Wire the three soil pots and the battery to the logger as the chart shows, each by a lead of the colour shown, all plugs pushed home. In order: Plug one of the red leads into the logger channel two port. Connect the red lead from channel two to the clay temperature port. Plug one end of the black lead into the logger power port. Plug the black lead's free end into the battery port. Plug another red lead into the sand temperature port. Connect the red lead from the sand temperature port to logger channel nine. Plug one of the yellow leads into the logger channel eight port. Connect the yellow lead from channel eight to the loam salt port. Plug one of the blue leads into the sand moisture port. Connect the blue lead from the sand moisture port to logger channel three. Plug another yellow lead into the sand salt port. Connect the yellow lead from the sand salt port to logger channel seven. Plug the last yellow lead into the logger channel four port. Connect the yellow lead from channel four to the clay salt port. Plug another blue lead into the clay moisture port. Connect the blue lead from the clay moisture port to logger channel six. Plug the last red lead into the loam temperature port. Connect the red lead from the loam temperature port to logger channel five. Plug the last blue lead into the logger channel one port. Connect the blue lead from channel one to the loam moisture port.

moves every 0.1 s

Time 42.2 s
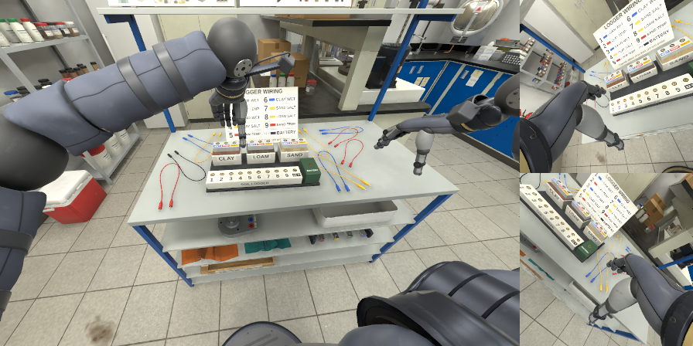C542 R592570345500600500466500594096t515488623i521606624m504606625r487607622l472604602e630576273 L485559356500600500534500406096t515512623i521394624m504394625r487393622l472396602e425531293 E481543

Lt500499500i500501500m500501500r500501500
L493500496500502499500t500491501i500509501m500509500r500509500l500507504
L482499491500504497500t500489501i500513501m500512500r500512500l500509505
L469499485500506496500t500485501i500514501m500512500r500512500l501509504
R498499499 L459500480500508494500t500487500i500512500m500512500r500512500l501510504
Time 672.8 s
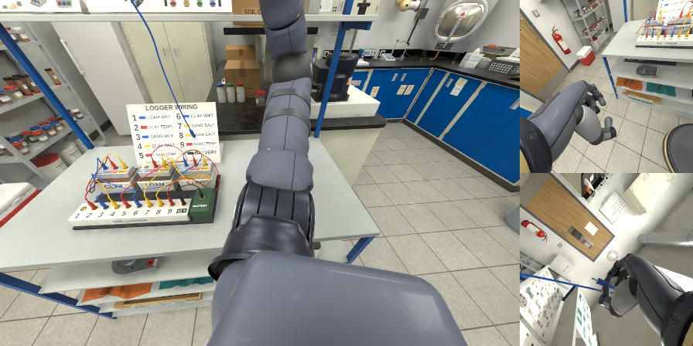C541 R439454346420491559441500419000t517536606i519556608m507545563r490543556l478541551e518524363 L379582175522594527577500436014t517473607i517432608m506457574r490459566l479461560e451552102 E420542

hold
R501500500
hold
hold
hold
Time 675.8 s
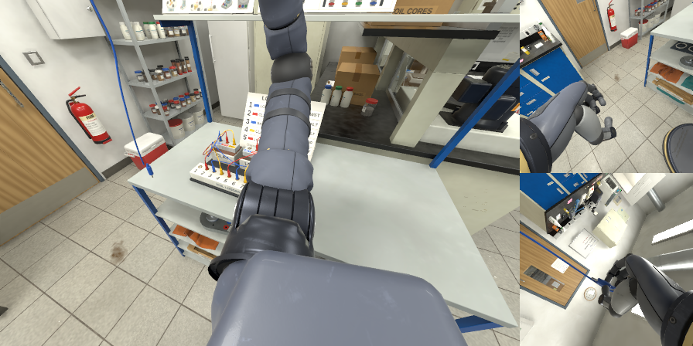C541 R439454346419491559441500419000t518535606i519555608m507545563r490543556l478541551e518523363 L379582175522594527577500436014t517473607i517432608m506457574r490459566l479461560e452552102 E420542

B515501555
B512501545
B509501534
R503499500 L501499501 B506500522
R503499501 B503500509
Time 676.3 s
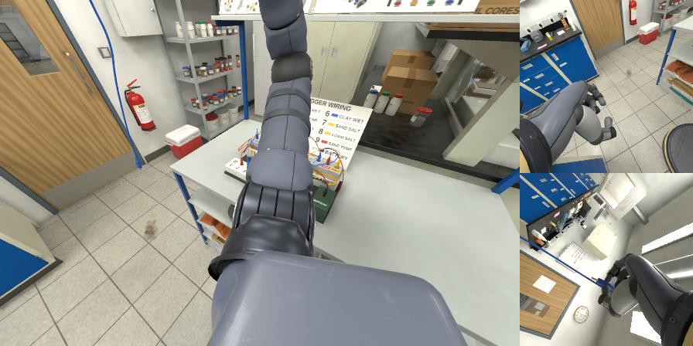C541 R439454346420491559441500419000t518535606i519555608m507545563r490543556l478541551e518523363 L379582175522594527577500436014t517473607i517432608m506457574r490459566l479461560e452552102 E420542

R503500502 L501499502 B506500497
B516500485
B529500473
R493502502 L494503502 B541499463
B550498454
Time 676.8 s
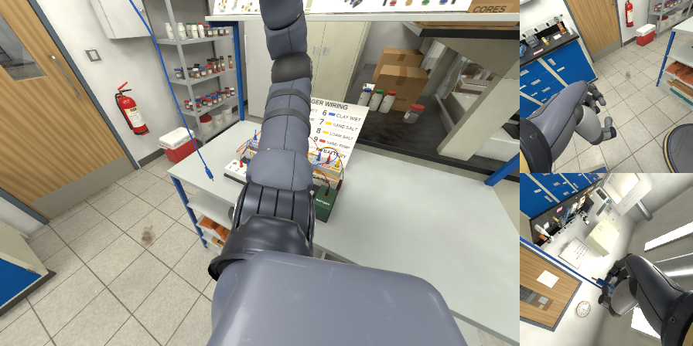C541 R439453346420491559441500419000t518535606i519555608m507545563r490543556l478541551e517524363 L379582175521594527577501437014t517473607i517432608m506457574r490459566l479461560e450552103 E420542

L496502503 B557498449
R500501503 B560497448
B560497447
B558497450
B552498456
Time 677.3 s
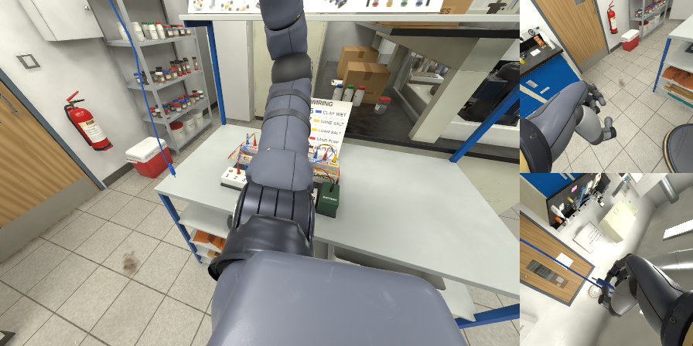C541 R439454346419491559441500419000t518535606i519555608m507545563r490543556l478541551e518524363 L379582176522594527577500436014t517473607i517432608m506457574r490459566l479461560e451552102 E420542

B543499463
B532499472
Rt501516493i504482486 B519499482
R506498498 L505497498
hold
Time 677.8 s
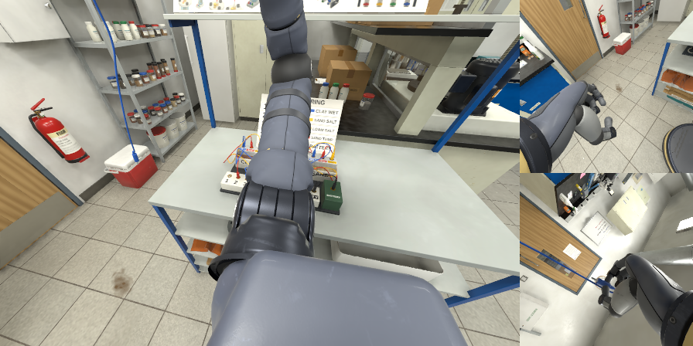C541 R439454346419492559441500419000t518535606i519555608m507545563r490543556l478541551e519524362 L379582175522594526577500436014t517473607i517432608m506457574r490459566l479461560e452552102 E420542

hold
hold
hold
hold
hold
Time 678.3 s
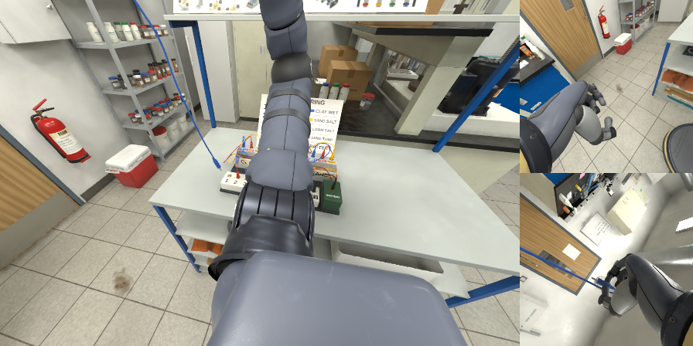C541 R439454346419491559441500419000t518535606i519555608m507545563r490543556l478541551e519524363 L379582175522594527577500436014t517473607i517432608m506457574r490459566l479461560e451552102 E420542

hold
L501500499
hold
hold
hold
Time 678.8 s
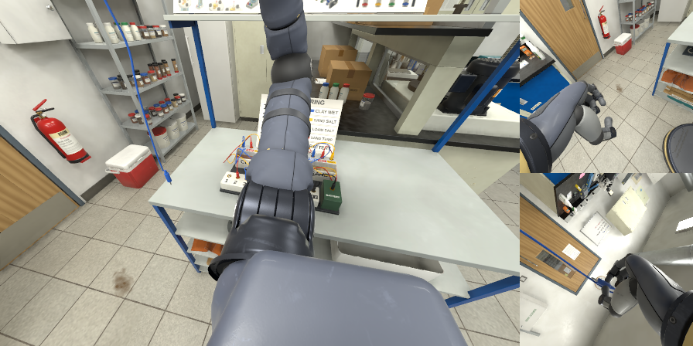C541 R439454346419491559441500419000t518535606i519555608m507545563r490543556l478541551e518524363 L379582175522594527577500436014t517473607i517432608m506457574r490459566l479461560e451552102 E420542

hold
hold
hold
hold
hold
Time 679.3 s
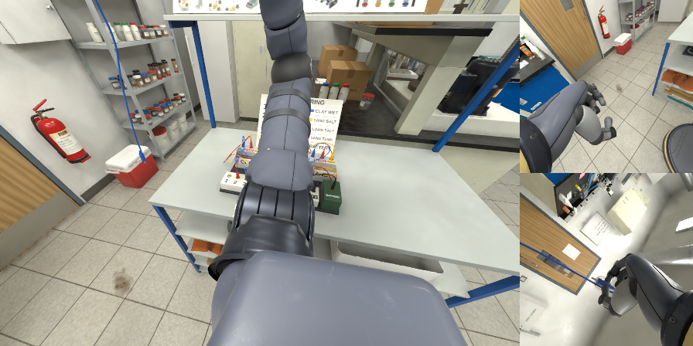C541 R439454346419491559441500419000t518535606i519555608m507545563r490543556l478541551e518524363 L379582175522594527577500436014t517473607i517432608m506457574r490459566l479461560e451552102 E420542

hold
hold
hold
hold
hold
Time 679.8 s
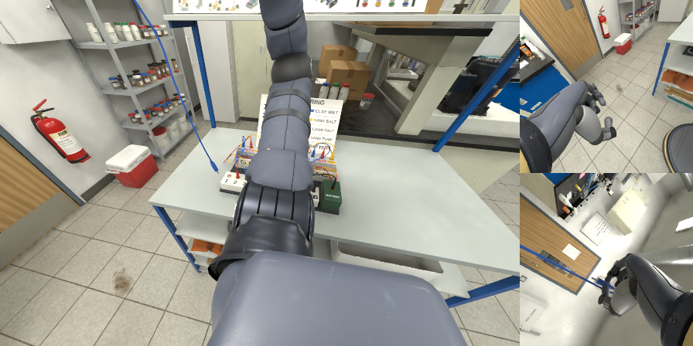C541 R439454346419491559441500419000t518535606i519555608m507545563r490543556l478541551e518524363 L379582175522594527577500436014t517473607i517432608m506457574r490459566l479461560e451552102 E420542

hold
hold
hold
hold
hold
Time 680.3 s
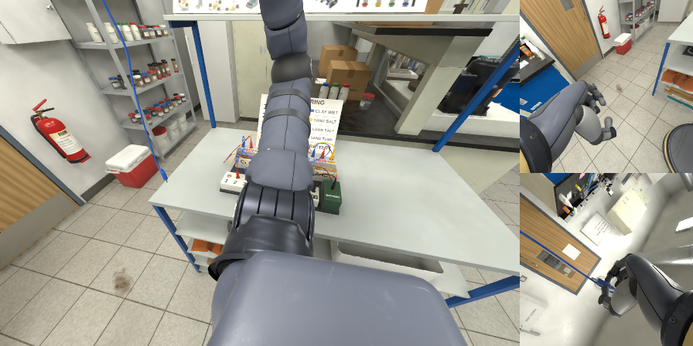C541 R439454346419491559441500419000t518535606i519555608m507545563r490543556l478541551e518524363 L379582175522594527577500436014t517473607i517432608m506457574r490459566l479461560e451552102 E420542

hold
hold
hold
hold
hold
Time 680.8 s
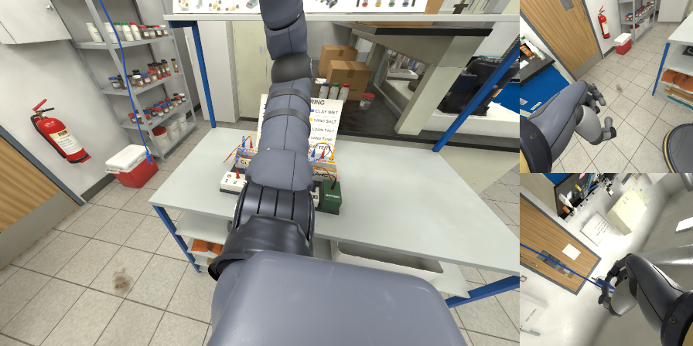C541 R439454346419491559441500419000t518535606i519555608m507545563r490543556l478541551e518524363 L379582175522594527577500436014t517473607i517432608m506457574r490459566l479461560e451552102 E420542

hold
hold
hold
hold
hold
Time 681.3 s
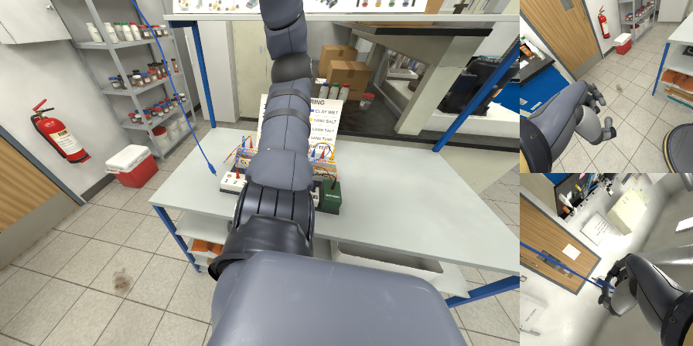C541 R439454346419491559441500419000t518535606i519555608m507545563r490543556l478541551e518524363 L379582175522594527577500436014t517473607i517432608m506457574r490459566l479461560e451552102 E420542

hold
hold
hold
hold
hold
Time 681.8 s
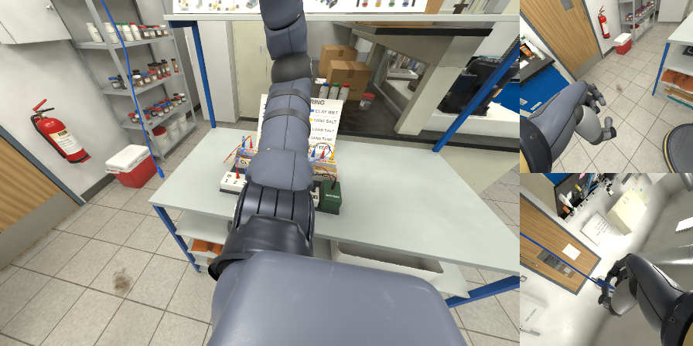C541 R439454346419491559441500419000t518535606i519555608m507545563r490543556l478541551e518524363 L379582175522594527577500436014t517473607i517432608m506457574r490459566l479461560e451552102 E420542

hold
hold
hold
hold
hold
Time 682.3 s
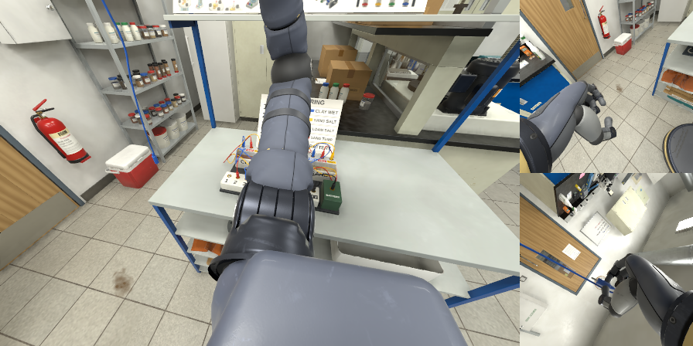C541 R439454346419491559441500419000t518535606i519555608m507545563r490543556l478541551e518524363 L379582175522594527577500436014t517473607i517432608m506457574r490459566l479461560e451552102 E420542

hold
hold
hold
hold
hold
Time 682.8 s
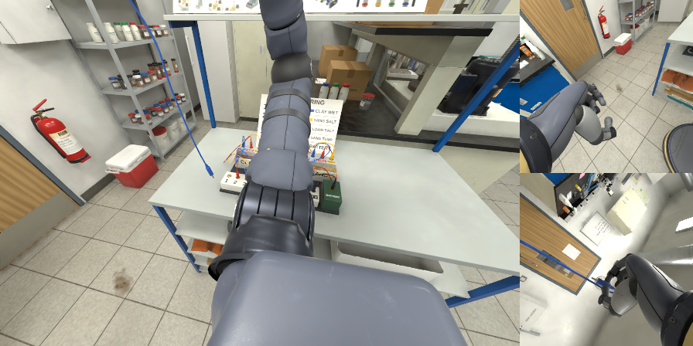C541 R439454346419491559441500419000t518535606i519555608m507545563r490543556l478541551e518524363 L379582175522594527577500436014t517473607i517432608m506457574r490459566l479461560e451552102 E420542

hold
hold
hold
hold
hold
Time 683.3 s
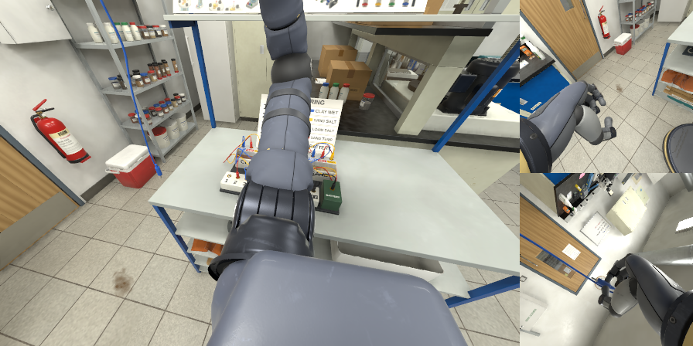C541 R439454346419491559441500419000t518535606i519555608m507545563r490543556l478541551e518524363 L379582175522594527577500436014t517473607i517432608m506457574r490459566l479461560e451552102 E420542

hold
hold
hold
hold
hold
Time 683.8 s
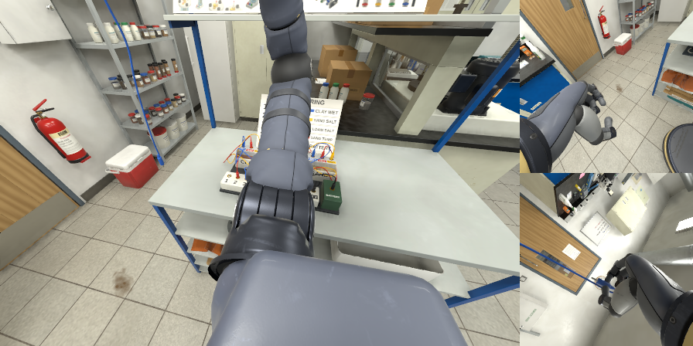C541 R439454346419491559441500419000t518535606i519555608m507545563r490543556l478541551e518524363 L379582175522594527577500436014t517473607i517432608m506457574r490459566l479461560e451552102 E420542

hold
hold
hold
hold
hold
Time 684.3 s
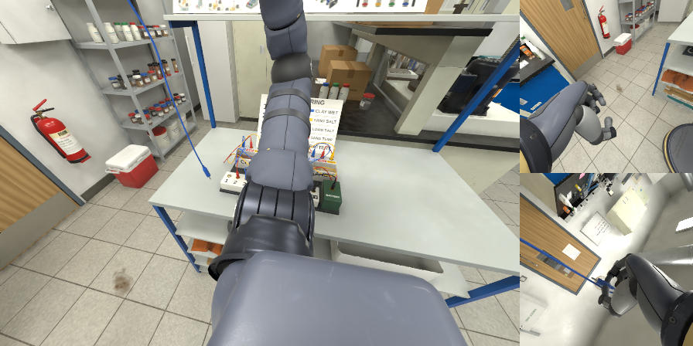C541 R439454346419491559441500419000t518535606i519555608m507545563r490543556l478541551e518524363 L379582175522594527577500436014t517473607i517432608m506457574r490459566l479461560e451552102 E420542

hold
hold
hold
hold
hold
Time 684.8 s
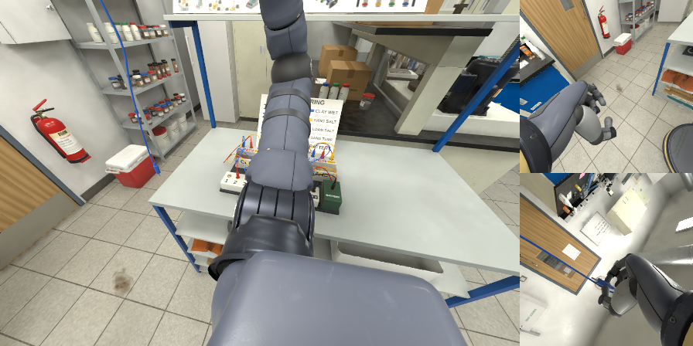C541 R439454346419491559441500419000t518535606i519555608m507545563r490543556l478541551e518524363 L379582175522594527577500436014t517473607i517432608m506457574r490459566l479461560e451552102 E420542

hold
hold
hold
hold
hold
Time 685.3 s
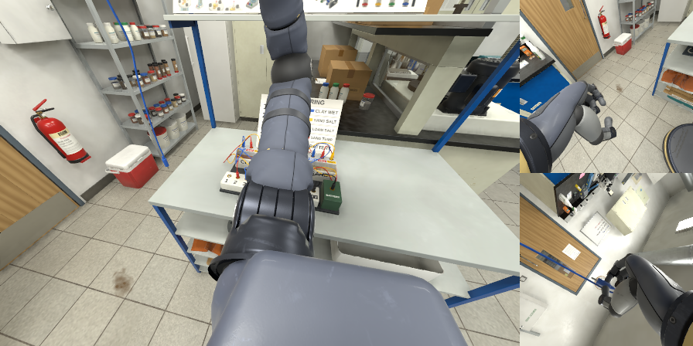C541 R439454346419491559441500419000t518535606i519555608m507545563r490543556l478541551e518524363 L379582175522594527577500436014t517473607i517432608m506457574r490459566l479461560e451552102 E420542

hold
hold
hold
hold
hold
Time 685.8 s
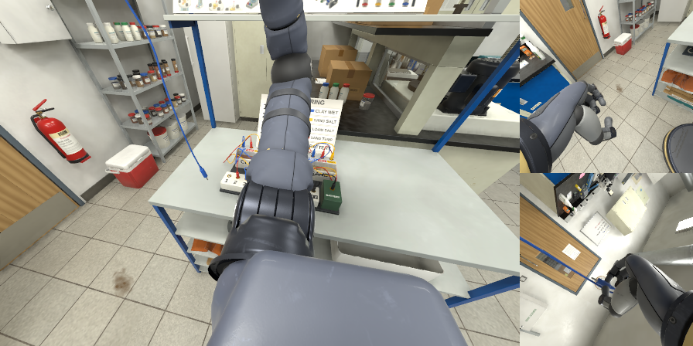C541 R439454346419491559441500419000t518535606i519555608m507545563r490543556l478541551e518524363 L379582175522594527577500436014t517473607i517432608m506457574r490459566l479461560e451552102 E420542

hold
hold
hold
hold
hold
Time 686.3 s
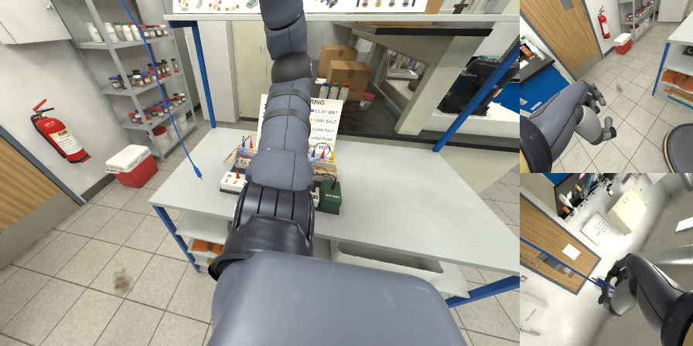C541 R439454346419491559441500419000t518535606i519555608m507545563r490543556l478541551e518524363 L379582175522594527577500436014t517473607i517432608m506457574r490459566l479461560e451552102 E420542

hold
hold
Rt501517492
hold
hold
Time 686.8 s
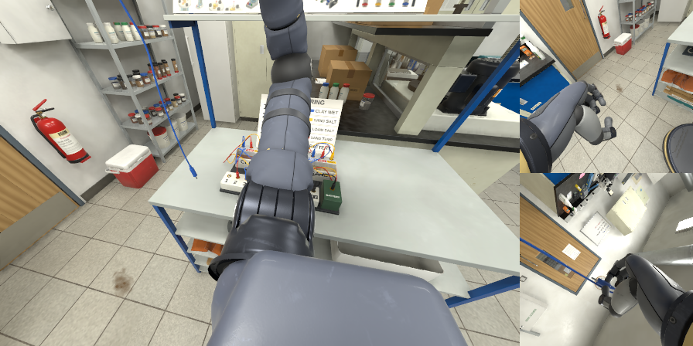C541 R439454346419491559441500419000t518535606i519555608m507545563r490543556l478541551e518524363 L379582175522594527577500436014t517473607i517432608m506457574r490459566l479461560e451552102 E420542

hold
hold
hold
hold
hold
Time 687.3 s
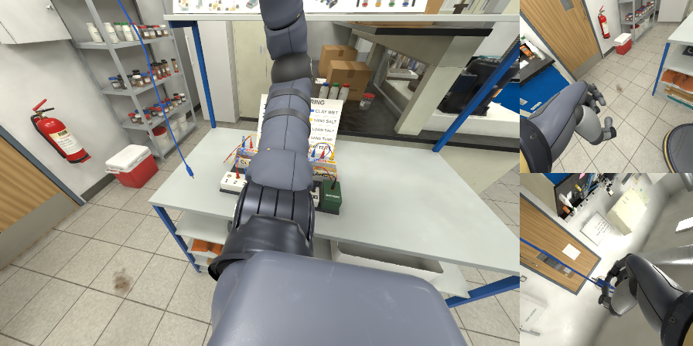C541 R439454346419491559441500419000t518535607i519555608m507545563r490543556l478541551e518524363 L379582175522594527577500436014t517473607i517432608m506457574r490459566l479461560e451552102 E420542

hold
hold
hold
hold
hold
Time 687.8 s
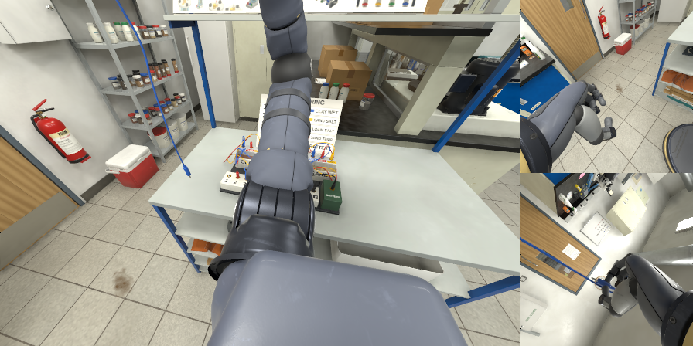C541 R439454346419491559441500419000t518535607i519555608m507545563r490543556l478541551e518524363 L379582175522594527577500436014t517473607i517432608m506457574r490459566l479461560e451552102 E420542

hold
hold
hold
hold
R500500503
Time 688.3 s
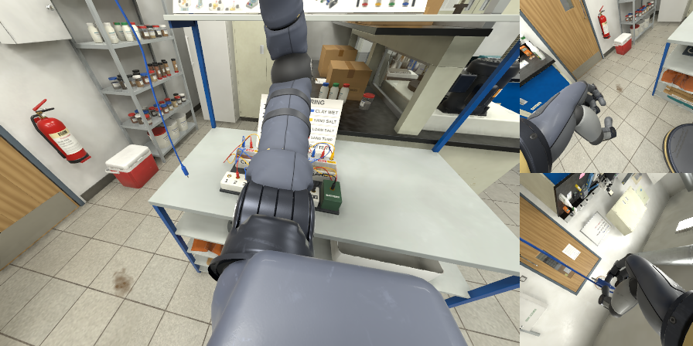C541 R439454346419491559441500419000t518535607i519555608m507545563r490543556l478541551e518524363 L379582175522594527577500436014t517473607i517432608m506457574r490459566l479461560e451552102 E420542

R499501506500501500500
R497503511
R497503515499502499500
R496504520499503499500
R495505523499503500500
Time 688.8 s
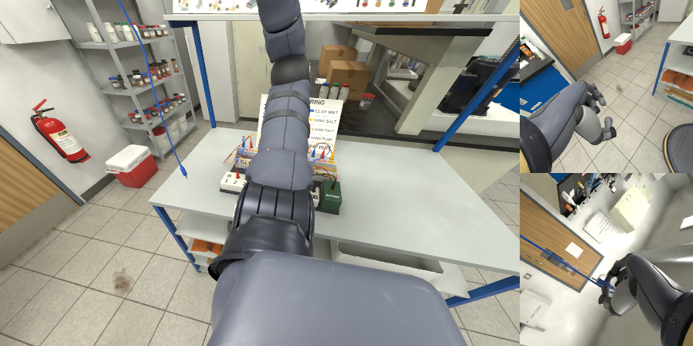C541 R438455352421493561439500421000t518535607i519555608m507545563r490543556l478541551e518525364 L379582175522594527577500436014t517473607i517432608m506457574r490459566l479461560e451552102 E420542

R494506529499503500500
R493507535499504499500
R492508539499505499500
R492509542499506499500
R491510544498506498500
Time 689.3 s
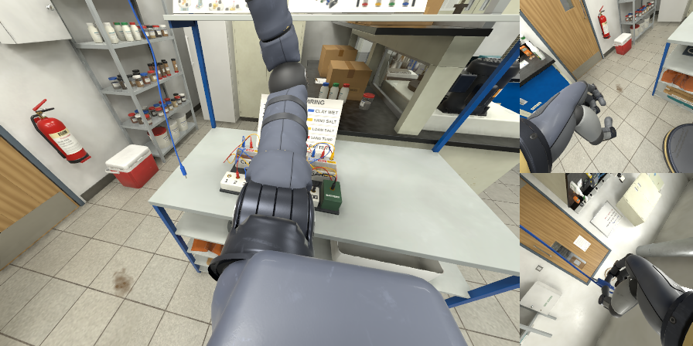C541 R433459373426495568432500426000t518535607i519555608m507545563r490543556l478541551e517530365 L379582175522594527577500436014t517473607i517432608m506457574r490459566l479461560e451552102 E420542

R492510544498506499500
R492511544499506499500
R493513543498506499500
R494515542498506499500
R494517542498507498500
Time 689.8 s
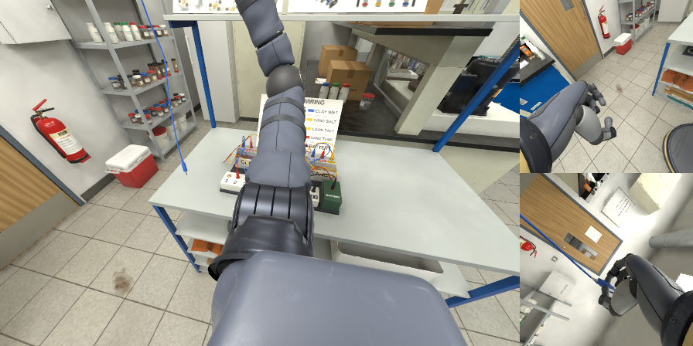C541 R429467398434500575425499434000t518535607i519555608m507545563r490543556l478541551e515532366 L379582175522594527577500436014t517473607i517432608m506457574r490459566l479461560e451552102 E420542

R495519542498507498500
R497521540498507499500
R498524538498508499500
R499527536498509498500
R501530533498509498500
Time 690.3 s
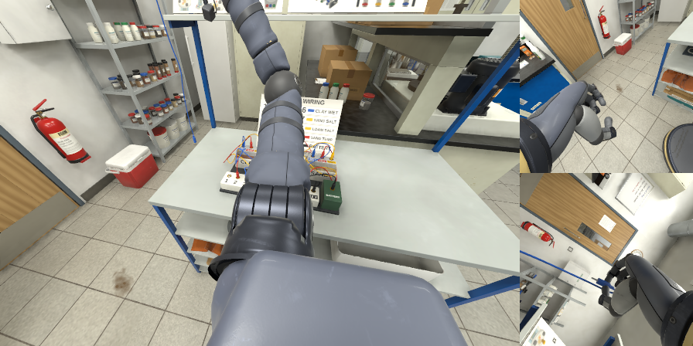C541 R427480420446505584416499446000t518535607i519555608m507545563r490543556l478541551e514535367 L379582175522594527577500436014t517473607i517432608m506457574r490459566l479461560e451552102 E420542

R501534530498509498500
R501537524497510498500
R501540517496511499500
R501543508496512500500
R502545500496512501500
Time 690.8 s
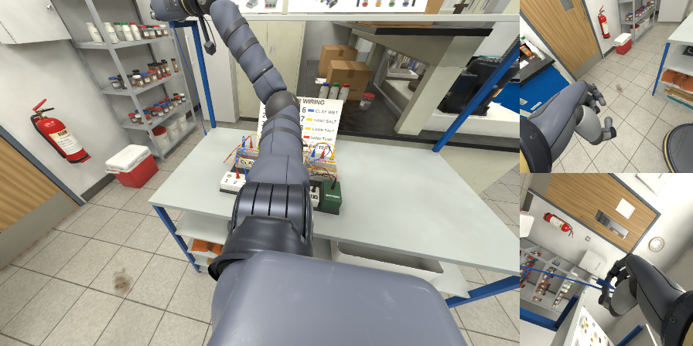C541 R428499432462511592408499462000t518535607i519555608m507545563r490543556l478541551e516549369 L379582175522594527577500436014t517473607i517432608m506457574r490459566l479461560e451552102 E420542

R503544490496512501500e507538499
R503541483496512500500
R504538477496512500500
R505536472495513501500
R505533468495513501500
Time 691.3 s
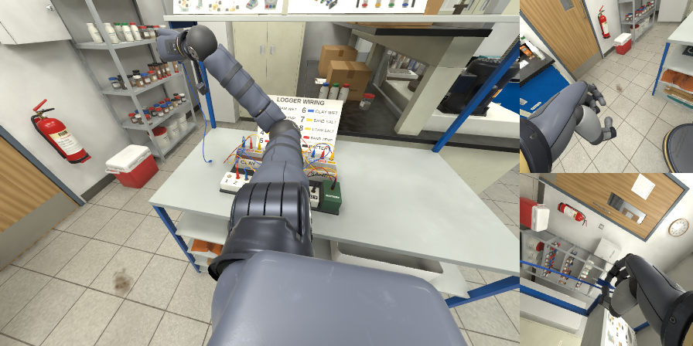C541 R431523424484518597401495484000t518535607i519555608m507545563r490543556l478541551e519567368 L379583175522594527577500436014t517473607i517432608m506457574r490459566l479461560e451552102 E420542

R506531467496512500500
R507531468496512500500
R508533470495512500500
R509535473495513500500
R510537476494514500500e505500500
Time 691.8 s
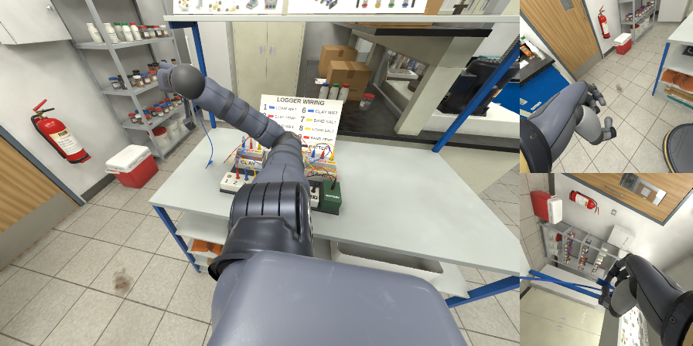C541 R437544405509527596401494511000t518535607i519555608m507545563r490543556l478541551e521575366 L379583175522594527577500436014t517473607i517432608m506457574r490459566l479461560e451552102 E420542

R510539480494515501500
R511540483495515501500
R513540487495515500500
R515541489494516500500
R518541492494515500500
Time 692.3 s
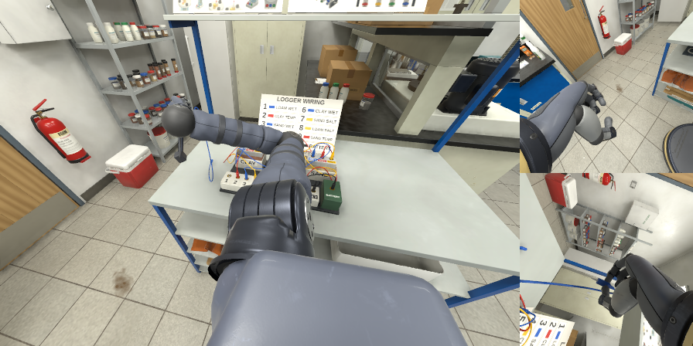C541 R445566396535536586408494539000t518535607i519555608m507545563r490543556l478541551e522574366 L379582175522594527577500436014t517473607i517432608m506457574r490459566l479461560e451552102 E420542

R520540494495513500500
R522540497495512501500e510513493
R523539499496512501500
R524539501496512500500
R523539502495512500500 L500500500
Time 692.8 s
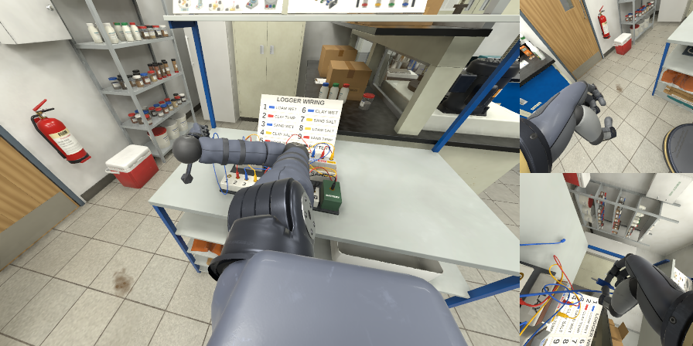C541 R456586394551543574419497558000t518535607i519555608m507545563r490543556l478541551e528583361 L379582175522594527577500436014t517473607i517432608m506457574r490459566l479461560e451552102 E420542

R521540501496509500500
R519540500498506500500e517516487
R516535500e515511488
R511528500499502500500e512509491
R507518500t501517491i504483486e506506494
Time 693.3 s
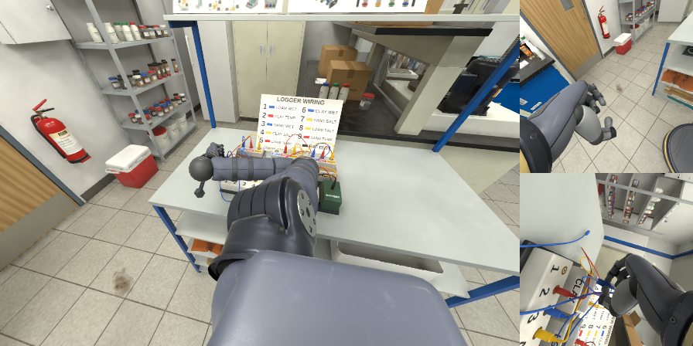C541 R467607395560547565427500568000t518535607i519555608m507545563r490543556l478541551e535591355 L379582175522594527577500436014t517473607i517432608m506457574r490459566l479461560e451552102 E420542

R503511500e504502497
R501505500e501501498
hold
hold
hold
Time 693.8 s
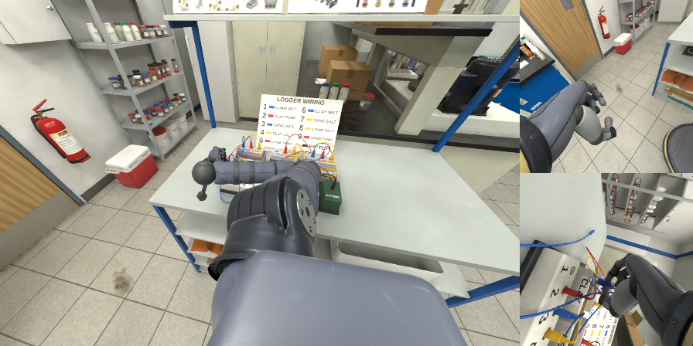C541 R469612395561547564427500569000t518535606i519555608m507545563r490543556l478541551e536592354 L379582175522594527577500436014t517473607i517432608m506457574r490459566l479461560e451552102 E420542

Re499508496
Re498523487
Re495533480
Re493534477
R500500500e491533475
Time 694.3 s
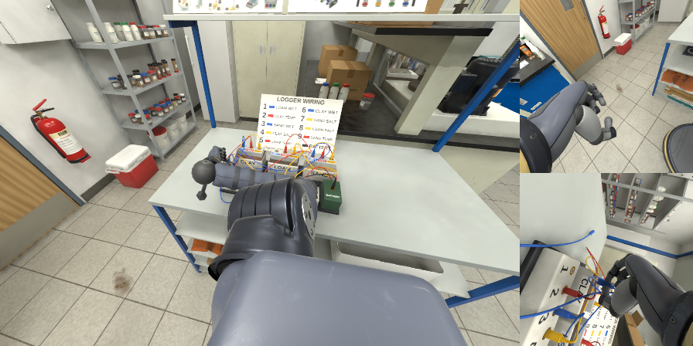C541 R469611395561547564427500569000t518535606i519555608m507545563r490543556l478541551e535604346 L379582175522594527577500436014t517473607i517432608m506457574r490459566l479461560e451552102 E420542

Re488532474
Re486531473
Re487524478
hold
hold
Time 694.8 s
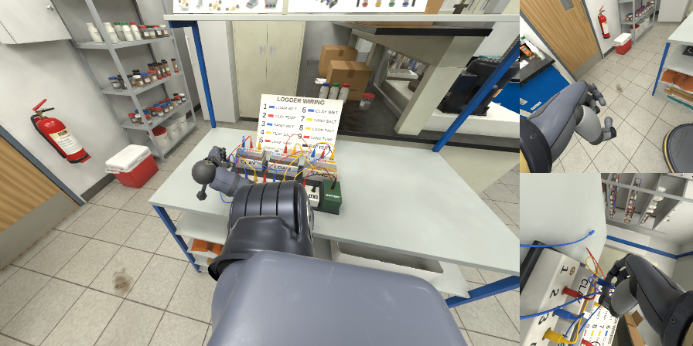C541 R469611395561547564427500569000t518535606i519555608m507545563r490543556l478541551e529618335 L379582175522594527577500436014t517473607i517432608m506457574r490459566l479461560e451552102 E420542

hold
hold
hold
R500494500
R500491500
R500497500500501501500
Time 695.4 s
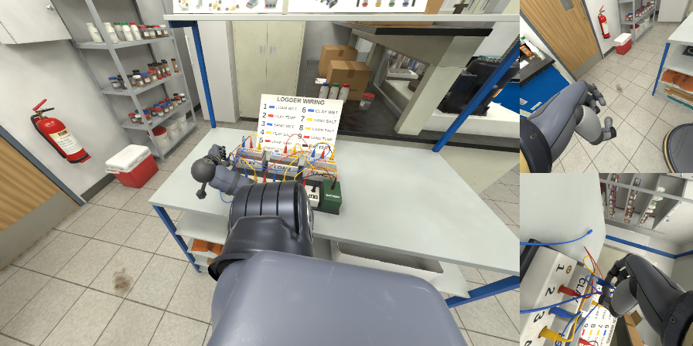C541 R469609395561547564428500569000t518535606i519555608m507545563r490543556l478541551e528617336 L379582175522594527577500436014t517473607i517432608m506457574r490459566l479461560e451552102 E420542

R500504500
R500506500
R500504500
R500502500
hold
hold
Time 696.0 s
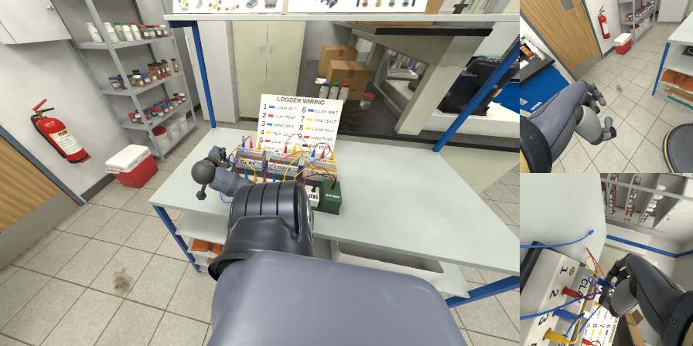C541 R469611395561547563428500569000t518535606i519555608m507545563r490543556l478541551e528618335 L379582175522594527577500436014t517473607i517432608m506457574r490459566l479461560e451552102 E420542

R500505499505500498500
R500510499509500496500
R501514499511500495500
R500514500513500495500
R500513500512500495500
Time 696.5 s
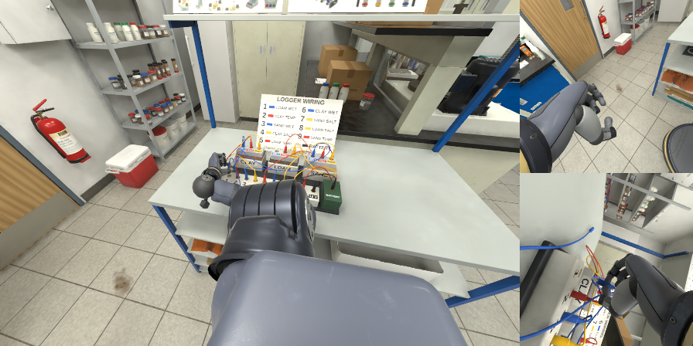C541 R469616395564532570428493569000t518535606i519555608m507545563r490543556l478541551e532618333 L379582175522594527577500436014t517473607i517432608m506457574r490459566l479461560e451552102 E420542

R500511499509500496500
R500509499
R500508500
R500506500
R500504500
